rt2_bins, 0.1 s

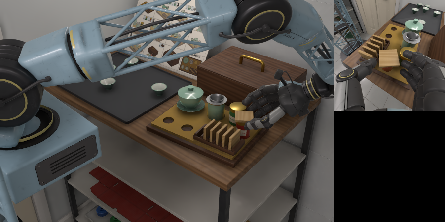R 705 -133 100, -44 68 -58, 84 54 0, 67, tips 0 -47 176, 30 44 178, 0 44 178, -30 44 178. Base. Camera -198 -745 838, 56 62 -56, 73 -68 -3

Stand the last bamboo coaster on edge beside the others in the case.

0 128 128 128 128 128 128 151 128 130 128 128 125 128 128 126 128 128 125 128 128 128 128
